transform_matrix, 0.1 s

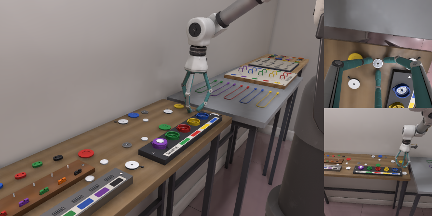R 458 -540 12, 0 0 -100, -92 38 0, 33, tips 0 -23 200, 20 12 199, -20 12 199. Base. Camera 21 337 374, 51 -78 -35, -82 -56 6
matrix: -0.381 -0.925 0.002 0.458 -0.925 0.381 0.001 -0.540 -0.002 -0.001 -1.000 0.012; gripper: 0.033; thumb: 0.000 -0.023 0.200; index: 0.020 0.012 0.199; middle: -0.020 0.012 0.199
base: 0.000 0.000 0.000

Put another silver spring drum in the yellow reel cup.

matrix: -0.380 -0.925 0.001 0.458 -0.925 0.380 -0.001 -0.540 0.000 -0.002 -1.000 0.009; gripper: 0.032; thumb: 0.000 -0.021 0.199; index: 0.018 0.011 0.199; middle: -0.019 0.010 0.199
